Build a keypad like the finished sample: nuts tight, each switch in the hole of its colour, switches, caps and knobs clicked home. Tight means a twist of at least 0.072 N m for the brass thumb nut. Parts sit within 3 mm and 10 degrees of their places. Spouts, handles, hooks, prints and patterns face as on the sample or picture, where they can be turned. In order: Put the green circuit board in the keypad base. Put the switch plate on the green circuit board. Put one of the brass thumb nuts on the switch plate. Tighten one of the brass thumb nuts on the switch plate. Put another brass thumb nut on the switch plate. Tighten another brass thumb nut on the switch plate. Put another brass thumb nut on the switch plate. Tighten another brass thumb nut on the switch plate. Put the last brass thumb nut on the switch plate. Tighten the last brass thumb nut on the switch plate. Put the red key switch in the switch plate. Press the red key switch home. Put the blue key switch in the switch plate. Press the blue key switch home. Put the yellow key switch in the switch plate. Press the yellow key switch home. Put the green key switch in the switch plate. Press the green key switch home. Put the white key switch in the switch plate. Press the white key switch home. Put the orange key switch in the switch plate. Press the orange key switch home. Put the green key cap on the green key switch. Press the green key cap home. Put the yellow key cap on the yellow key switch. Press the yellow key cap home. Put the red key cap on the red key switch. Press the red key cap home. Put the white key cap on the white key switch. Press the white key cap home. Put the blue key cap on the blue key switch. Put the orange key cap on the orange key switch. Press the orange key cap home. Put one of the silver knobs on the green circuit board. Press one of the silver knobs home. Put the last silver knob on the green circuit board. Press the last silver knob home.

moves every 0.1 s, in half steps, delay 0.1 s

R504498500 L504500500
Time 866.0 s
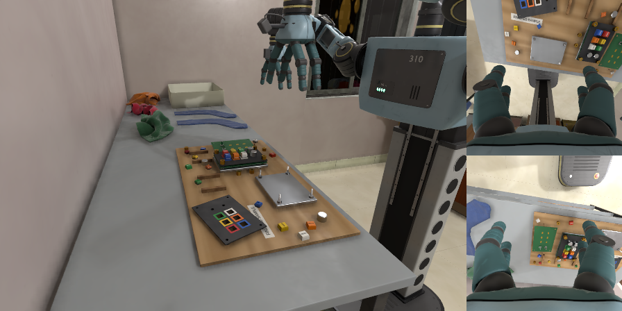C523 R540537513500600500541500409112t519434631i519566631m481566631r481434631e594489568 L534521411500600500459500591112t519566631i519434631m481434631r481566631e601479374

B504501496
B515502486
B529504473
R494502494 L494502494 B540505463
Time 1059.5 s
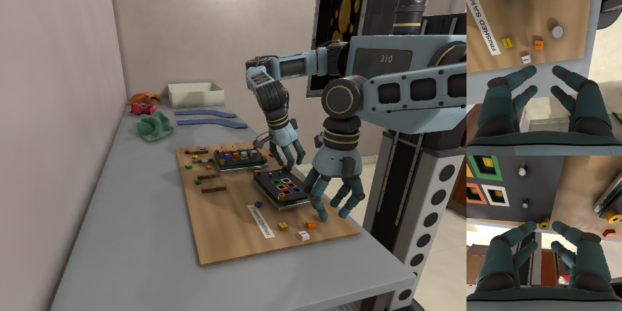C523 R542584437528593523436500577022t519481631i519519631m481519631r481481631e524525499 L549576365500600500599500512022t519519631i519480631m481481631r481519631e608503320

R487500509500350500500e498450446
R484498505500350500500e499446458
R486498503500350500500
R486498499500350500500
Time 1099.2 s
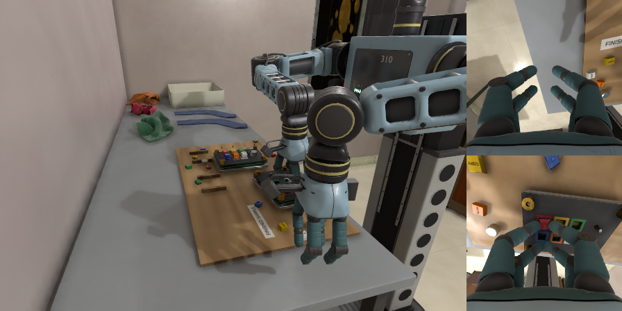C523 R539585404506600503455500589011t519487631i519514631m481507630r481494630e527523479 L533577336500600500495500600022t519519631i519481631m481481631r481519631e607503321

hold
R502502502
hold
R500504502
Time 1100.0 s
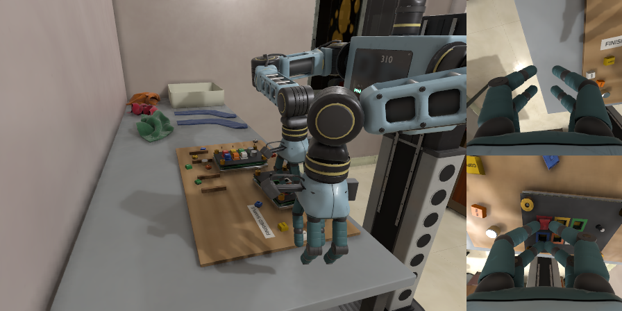C523 R539586404506600503457500591011t519487631i519514631m481507630r481494630e527523478 L533577336500600500495500600022t519519631i519481631m481481631r481519631e607503321

R502492502
R502492502498502500500
R504496502
R504500502500502500500
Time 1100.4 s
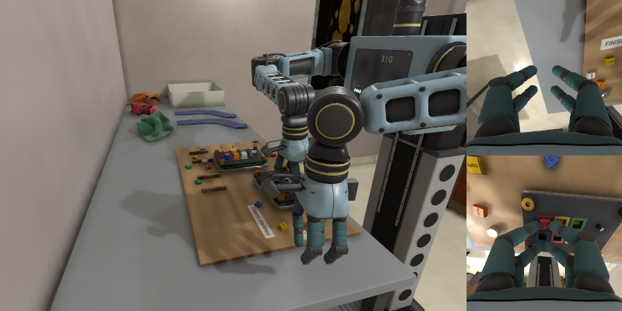C523 R539585404506600503458500591011t519487631i519514631m481507630r481494630e527523479 L533577336500600500495500600022t519519631i519481631m481481631r481519631e607503321

R504502502
R502504502
hold
R500502502
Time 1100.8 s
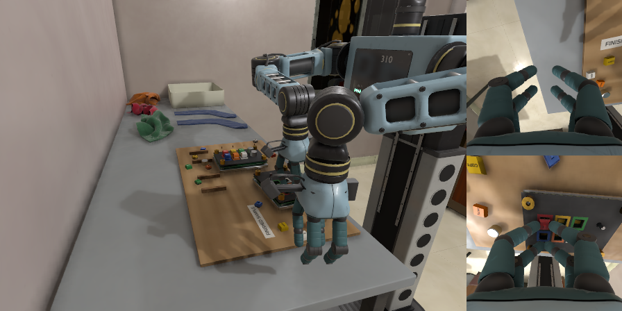C523 R540586404507600503459500591011t519487631i519514631m481507630r481494630e527523478 L533577336500600500495500600022t519519631i519481631m481481631r481519631e607503321

hold
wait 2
Rt500502499i500497499m500498499r500502499
Rt500501500i500501500m500501500r500501500
Rt500498500i500502500m500502500r500498500
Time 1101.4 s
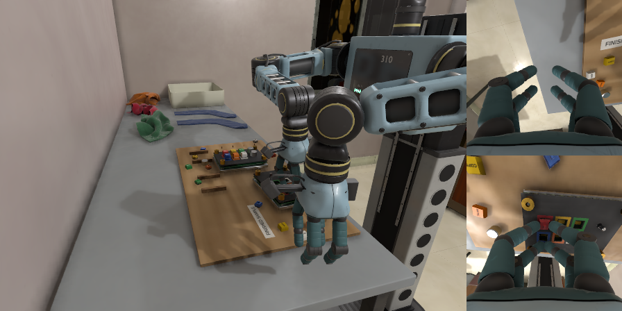C523 R540586404507600503458500591012t519487631i519514631m481507630r481493630e527523478 L533577336500600500495500600022t519519631i519481631m481481631r481519631e607503321

Rt500495500i500504500m500504500r500496500
Rt500493500i500506500m500510500r500489500
Rt500496500i500504500
Rt500499500i500501500
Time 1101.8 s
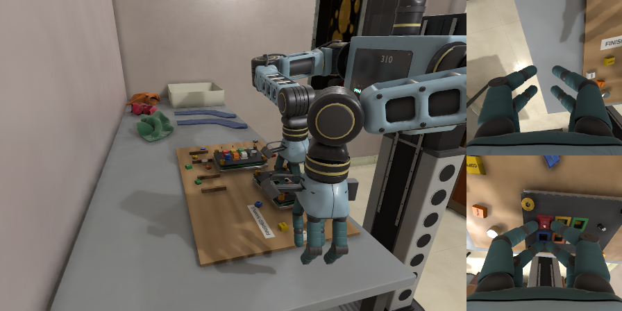C523 R540586404507600503458500591022t519481631i519519631m481513631r481487631e527523478 L533577336500600500495500600022t519519631i519481631m481481631r481519631e607503321

Ri500499500m500504500r500496500
hold
hold
R502492502
R502486502
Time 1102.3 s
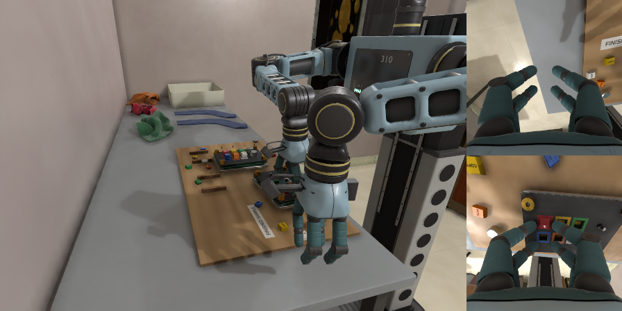C523 R540586404507600503458500591022t519481631i519519631m481519631r481481631e527523478 L533577336500600500495500600022t519519631i519481631m481481631r481519631e607503321

R506478496
R509478489
R513486481
R512498477
